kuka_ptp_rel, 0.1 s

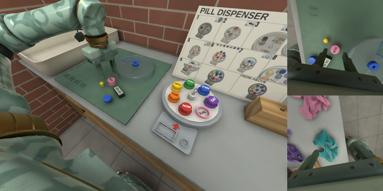R joints 43 140 -23 100 -80 110 -136, 360 -523 218, 0 0 -100, -100 -1 0, 110. L joints 134 77 -97 122 -121 125 -94, 451 354 69, -1 0 -100, 99 -11 -1, 49. Torso joints 127. Base. Head 32 50. Camera 238 41 330, 54 34 -77, 53 -85 0

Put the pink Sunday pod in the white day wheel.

L: PTP_REL {A1 -0.57, A2 0.18, A3 -0.06, A4 0.30, A5 0.00, A6 -0.73, A7 0.48}
